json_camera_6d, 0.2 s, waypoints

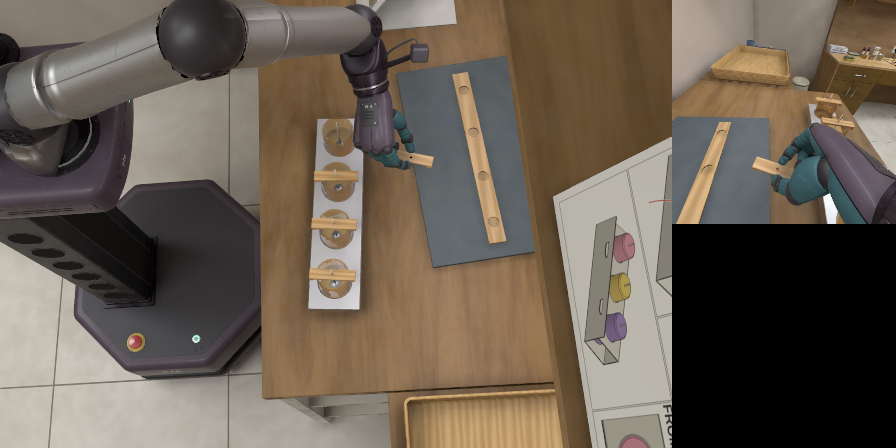R 123 -118 1228, 52 39 76, -27 92 -29, 6, tips 15 32 124, 15 61 125, 6 44 68, -10 41 60, -21 40 55. Base. Camera 2010, -8 -32 -94
{"arm": {"position": [0.123, -0.118, 1.228], "rotation": [0.809, 0.048, -0.586, -0.266, 0.919, -0.291], "gripper": 0.006, "thumb": [0.015, 0.032, 0.124], "index": [0.015, 0.061, 0.125], "middle": [0.006, 0.044, 0.068], "ring": [-0.010, 0.041, 0.060], "little": [-0.021, 0.040, 0.055]}, "base": [0.000, 0.000, 0.000]}

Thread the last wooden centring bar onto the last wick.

{"arm": {"position": [0.061, -0.149, 1.208], "rotation": [0.832, -0.052, -0.553, -0.146, 0.940, -0.309], "gripper": 0.000, "thumb": [0.016, 0.038, 0.123], "index": [0.016, 0.055, 0.123], "middle": [0.006, 0.044, 0.066], "ring": [-0.011, 0.042, 0.059], "little": [-0.021, 0.040, 0.054]}, "base": [0.000, 0.000, 0.000]}
